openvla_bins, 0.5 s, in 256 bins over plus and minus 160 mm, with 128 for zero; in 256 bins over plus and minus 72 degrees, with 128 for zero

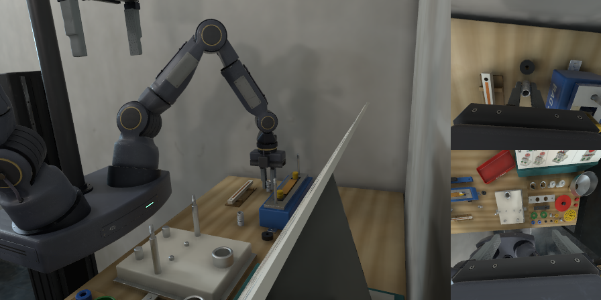R -183 -162 525, 7 96 26, -44 26 -86, 110. L 149 120 1132, 7 96 25, 89 5 -45, 18. Base. Camera 445, -7 -96 -26

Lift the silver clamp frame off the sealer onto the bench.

128 128 128 128 128 128 255 128 128 128 128 128 128 82 128 128 128
